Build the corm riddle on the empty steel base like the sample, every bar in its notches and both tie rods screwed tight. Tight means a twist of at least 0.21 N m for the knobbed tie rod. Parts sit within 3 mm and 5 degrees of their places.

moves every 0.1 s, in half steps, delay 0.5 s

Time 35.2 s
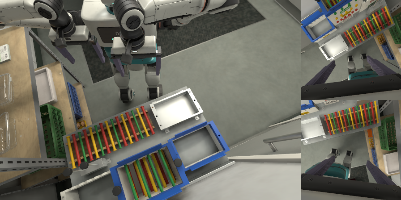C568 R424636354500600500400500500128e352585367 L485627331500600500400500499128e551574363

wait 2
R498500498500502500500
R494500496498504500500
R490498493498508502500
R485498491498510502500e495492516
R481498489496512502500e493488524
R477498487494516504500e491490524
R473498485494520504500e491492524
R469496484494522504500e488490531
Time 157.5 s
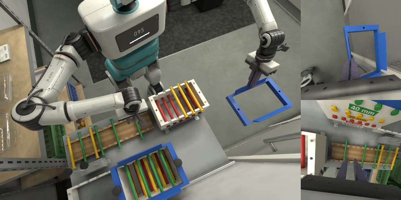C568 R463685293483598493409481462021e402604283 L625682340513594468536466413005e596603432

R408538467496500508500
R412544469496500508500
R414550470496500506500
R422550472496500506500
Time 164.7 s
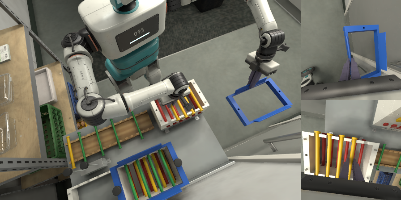C568 R519685317498600504408500461012e450608287 L625682340513594468536466413005e596603432

hold
hold
hold
hold
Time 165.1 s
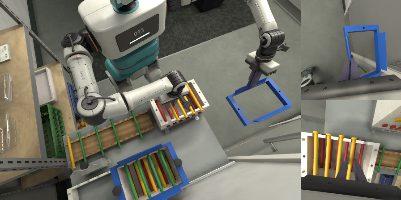C568 R518686316500600500408500462022e450608287 L625682340513594468536466413005e596603432

R500468500
R496438500
R476442493500500502500e478464497
R453460482
R428474468498500504500
R408484459498500506500
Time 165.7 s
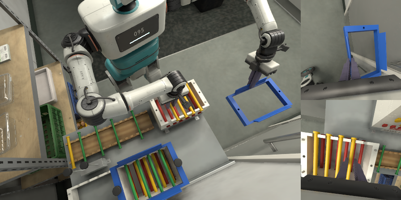C568 R518685316500600500408500462021e450606287 L625682340513594468536466413005e596603432

R399498455498500506500
R401510453498500506500
R401518453496500508500e407508493
R400524457496500508500e412508501
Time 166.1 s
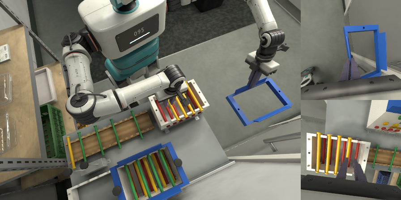C568 R511674314499600500408499462021e440600285 L625682340513594468536466413005e596603432

R400528459496500508500e410514505
R400532461496500508500e412518511
R400534463496500508500
R402534465497500510500
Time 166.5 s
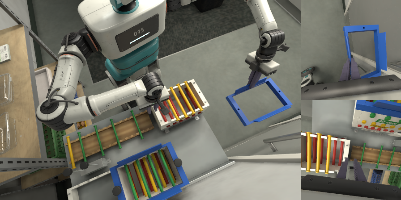C568 R489674304495600498408495462021e419602282 L625682340513594468536466413005e596603432

R400534465497500510500
R400534465497500510500
R400534465496500508500
R402532465496500508500
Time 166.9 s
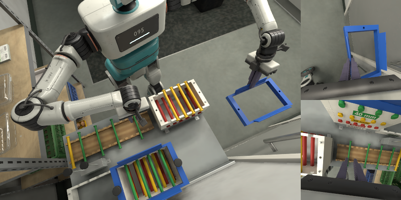C568 R467681294490599495408489462021e398606284 L625681340513594468536466413005e596603432

R400532465497500510500
R400532463497500510500
R400530461494500508500
R400528461494500506500
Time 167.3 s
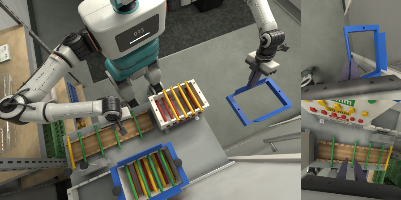C568 R445689287483598493409482462021e379612292 L625682340513594468536466413005e596603432

R402526459496500506500
R402524459496500508500
R402522459
R404524459498500506500e474510545
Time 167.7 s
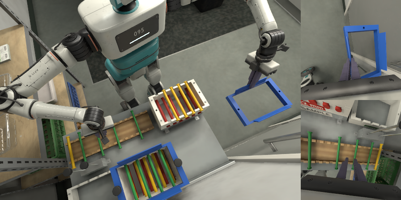C568 R422696279477597491411475463021e364617304 L625682340513594468536466413005e596603432

R410526461496500506500
R424528466496500504500
R449528479
R473524489498500502500
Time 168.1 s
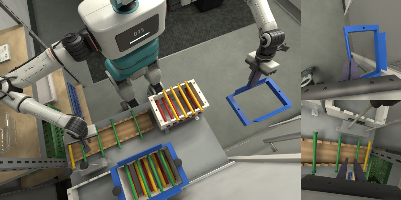C568 R400702270472595489412470463021e355619316 L625682340513594468536466413005e596603432

R490516497
R498508498
R500504500
R500502500
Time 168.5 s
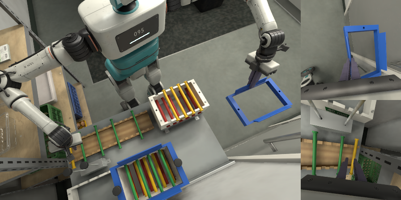C568 R381708262470594487413467464021e352620321 L625681340513594468536466413005e596604432

hold
hold
R492522496
R486542493500502502500
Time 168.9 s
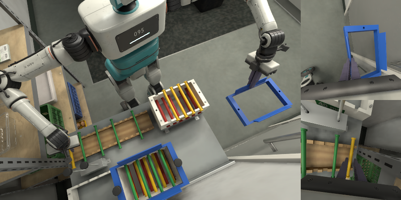C568 R379711261469594487413466464021e352620320 L625682340513594468536466413005e596604432

R488540493
R492524496
R496510498
hold
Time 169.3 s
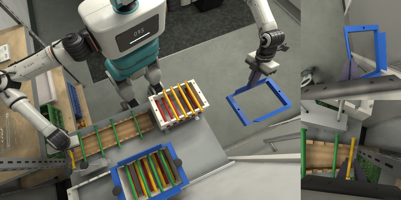C568 R379713261469594487413466464021e352620320 L625682340513594468536466413005e596604432

hold
R500500500500500498479
hold
hold
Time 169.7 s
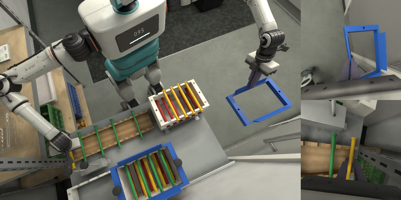C568 R377719260468594487413465465021e354619317 L625682340513594468536466413005e596604432

hold
hold
hold
hold
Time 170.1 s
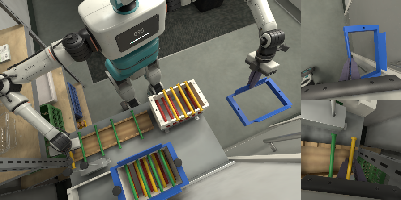C568 R377719259469594487413466464021e354619317 L625682340513594468536466413005e596604432

hold
R498468502
R502438504
R519434513
R535444524502500498500
R560452535504500498500
R578456540504500496500
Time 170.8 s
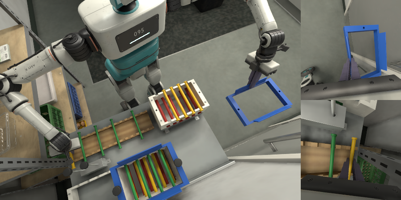C568 R377719260468594487413466464012e353619319 L625682340513594468536466413005e596604432

R588460541504500496500
R590462543506500496500
R590464541506500494500
R592466539506502494500
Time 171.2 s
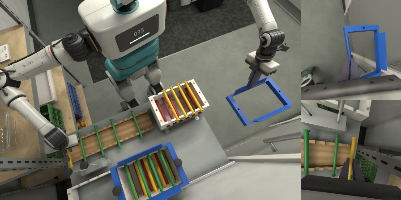C568 R382705263470594487412467464012e351619322 L625682340513594468536466413005e596604432

R594468539506502494500
R594470539506500492500e549480443 Le498500504
R596472537506500492500e555474443
R598470533506500492500
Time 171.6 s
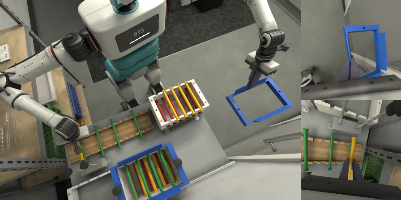C568 R402696273473596490412471463012e356618314 L625682340513594468536466413005e596604432

R598476535508500492500
R598476533508500492500
R600476533508500492500
R600478533505500490500e580478462
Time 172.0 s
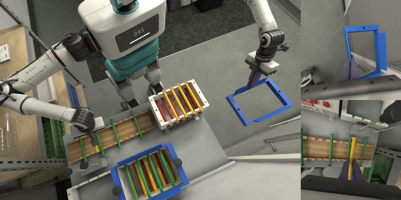C568 R423688281477597493410477463012e367614301 L625682340513594468536466413005e596603432

R598478535506500492500e580476468 Le500502502
R598478535506502492500e585478473
R598478537506502492500e585482479
R598480539504500492500
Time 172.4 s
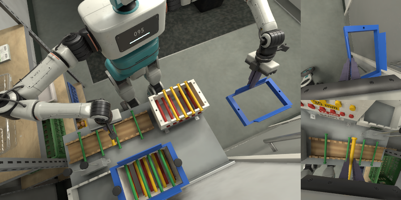C568 R445683289483598498409483462012e384610289 L625682340513594468536466413005e596603432

R596482541504500492500
R598482541504500492500
R596486541504500494500
R594492541504500494500e587492507
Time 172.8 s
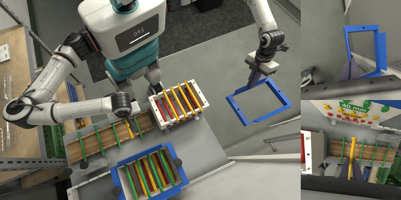C568 R468677296488599502408490462012e404604283 L625682340513594469536466413005e596603432

R586506534504500494500e575498510
R571520522
R545526512502500496500
R520522505
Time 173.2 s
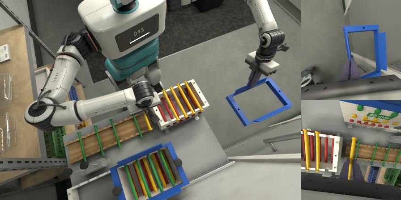C568 R490674306493600505408495462012e425603282 L625682340513594468536466413005e596603432

R506516500
R502510500
hold
R498500500
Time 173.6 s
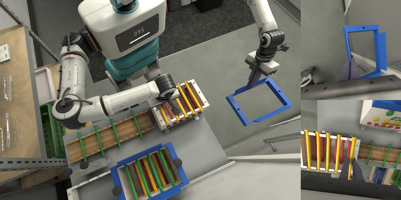C568 R507676312495600508407499462012e439604284 L625682340513594468536466413005e596603432

hold
hold
R496512498
R494524496
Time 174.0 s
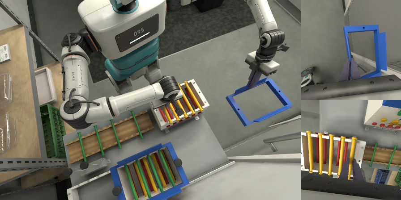C568 R509679312497600508407500462012e440605284 L625682340513594468536466413005e596603432

R494522498
R498514502498500498500
R496514504494502498500
R496514502492502496500
R496512498492502498500
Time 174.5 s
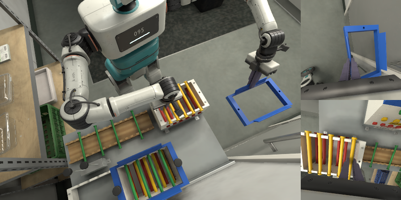C568 R508682312497600508407500462012e439607283 L625682340513594468536466413005e596603432

R498510496492502498510
R496508496494500500509
R496504498498500500500
hold
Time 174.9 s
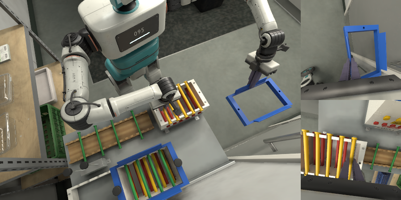C568 R509685313499600504408501461012e439607283 L625682340513594468536466413005e596603432

hold
hold
hold
hold
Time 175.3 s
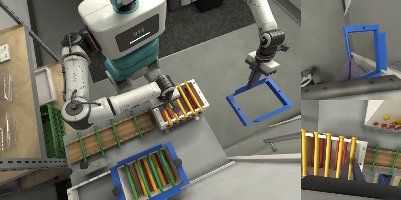C568 R509686312501600500408501462012e440607283 L625682340513594468536466413005e596603432

hold
R500464500
R498430504500502500500
R495418520500506500500
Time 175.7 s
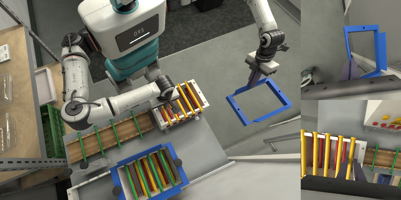C568 R508686312500600500407500462021e439607283 L625682340513594468536466413005e596603432

R492422534502512502500e505452512
R485436527502512502500
R474452503502512500500
R454462468502514500500
R437470439502516502500
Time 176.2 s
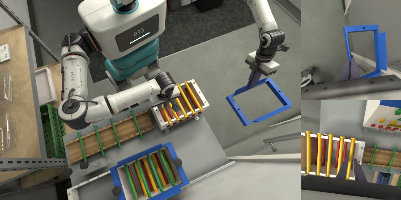C568 R508676313501600500407501463021e439601284 L625682340513594468536466413005e596603432

R430476426502520502500
R430480422502522502500
R430482422502522502500e414504503
R432484420502522500500e420504508
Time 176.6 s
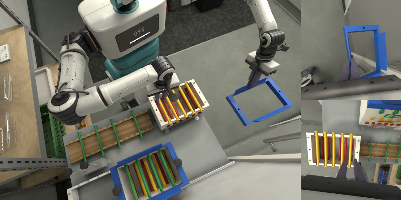C568 R505664317500600501404501471021e436596285 L625682340513594468536466413005e596603432

R432484420502524500500
R432486420502526502500
R434486417502528502500
R434486419502528502500
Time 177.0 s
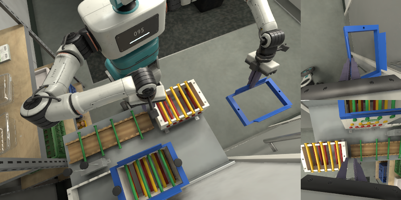C568 R488658299500600503401500488021e412596283 L625682340513594468536466413005e596603432

R432486420502528500500
R432488420502530500500e461504514
R430492420502532500500e467502514
R430494422502530500500
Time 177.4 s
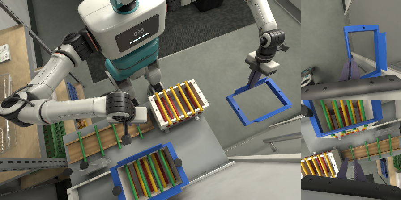C568 R473654281501600505400501507021e397600286 L625681340513594468536466413005e596603432

R428498424502530500500
R426502424502532500500
R424508426502530500500
R424514430502530500500
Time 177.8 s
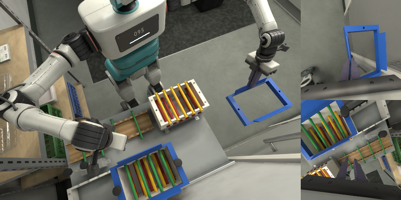C568 R458651263503600508404501530021e388601289 L625681340513594468536466413005e596603432

R422522432500530500500
R420528434500528500500
R421534438500526498500
R423540442500526498500e504504498
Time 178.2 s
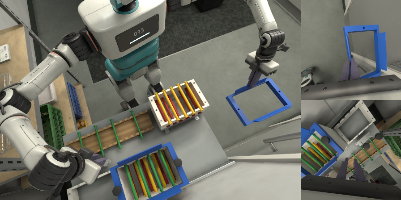C568 R441651246506599510414500552021e384604290 L625682340513594468536466413005e596603432

R425550446500524500500
R433560451500522500500
R450580467500522500500
R467596484498520498500
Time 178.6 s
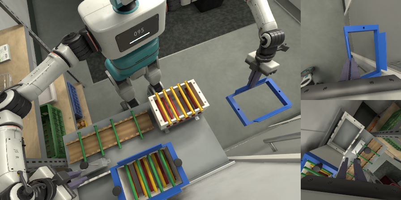C568 R423657231509599510428500569021e384606290 L625681340513594468536466413005e596603432

R482602497498518498500
R492604504500518498500
R498600506500518498500
R498590506500516500500
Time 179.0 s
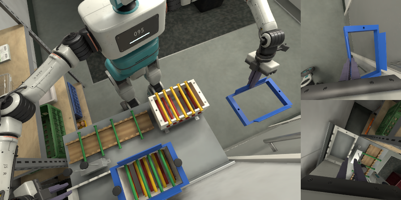C568 R409667221512599510440499580021e386608288 L625682340513594468536466413005e596603432

R498564506500510500500
R502538504500506498500
R502518502
R502508500
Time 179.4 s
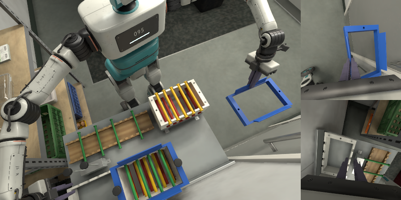C568 R404692220515599508455500589021e384618289 L625681340513594468536466413005e596603432

R500504500
hold
hold
R506520506500502500500
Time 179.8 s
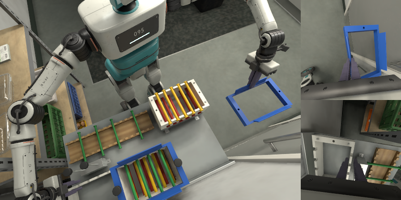C568 R404705221516598507461500592021e384622289 L625682340513594468536466413005e596603432

R511542509
R510554507
R510554503
R506542504
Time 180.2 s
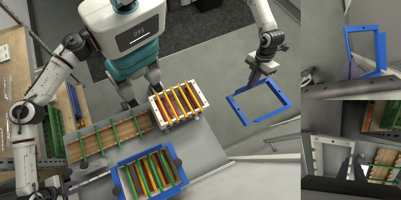C568 R404705221516598507461500592021e384622289 L625682340513594468536466413005e596603432

R502526502
hold
R502502500
R500500500500500500479
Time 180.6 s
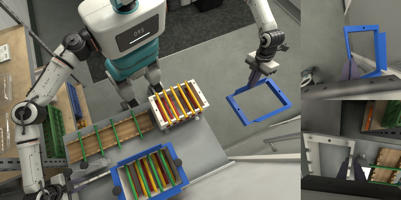C568 R405713222516598507462500593021e384625289 L625682340513594468536466413005e596603432

hold
hold
hold
hold
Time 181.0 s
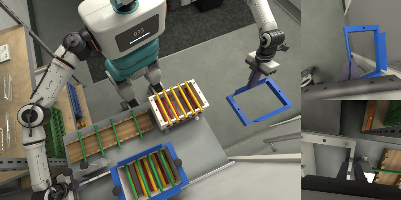C568 R407720223516598507462500592021e387628289 L625682340513594468536466413005e596603432

hold
hold
hold
R500484502
R498466500
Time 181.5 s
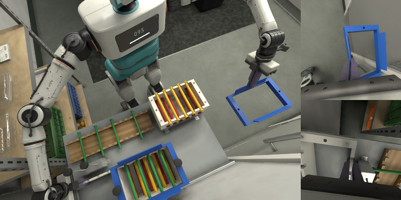C568 R407720223516598507462500593010e387628289 L625682340513594468536466413005e596603432

R496440494
R492414492
R483398489e475456511
R479392487
R479392487
R481392487
